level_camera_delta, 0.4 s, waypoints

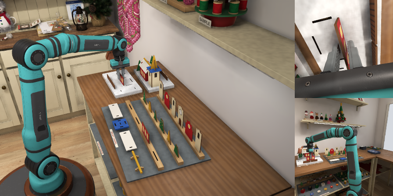R -182 830 1538, 0 100 0, -92 0 -39, 17. Base. Camera 893, -1 54 84, 100 2 0

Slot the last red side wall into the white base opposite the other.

R507446475 B500500500
